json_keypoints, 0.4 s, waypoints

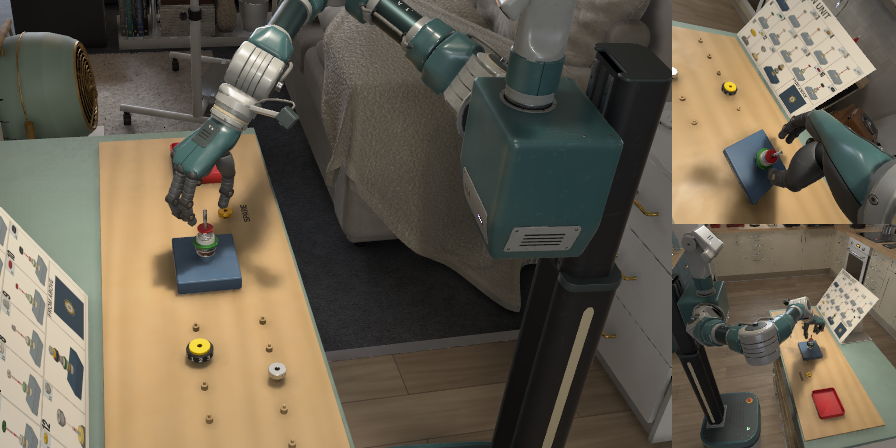R 510 -54 130, 0 0 -100, 82 58 -1, 49, tips 15 15 124, 24 78 125, 6 79 126, -10 40 66, -21 39 59. Base. Camera 504 1054 894, -14 -80 -58, -99 13 7
{"arm": {"points": [510.7, -53.8, 250.2, 482.4, -74.2, 130.4, 538.3, -34.5, 130.0], "thumb": [15.3, 15.0, 124.3], "index": [23.7, 78.4, 125.4], "middle": [6.4, 78.8, 125.6], "ring": [-9.9, 40.2, 65.8], "little": [-21.1, 39.1, 59.4]}, "base": [0.0, 0.0, 0.000]}

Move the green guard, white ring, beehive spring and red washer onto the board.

{"arm": {"points": [511.3, -53.7, 200.0, 484.2, -73.2, 80.2, 537.7, -35.3, 79.9], "thumb": [15.3, 18.0, 124.3], "index": [23.7, 75.4, 125.4], "middle": [6.4, 75.8, 125.6], "ring": [-10.0, 40.2, 65.9], "little": [-21.6, 39.1, 59.5]}, "base": [0.0, -0.1, 0.000]}
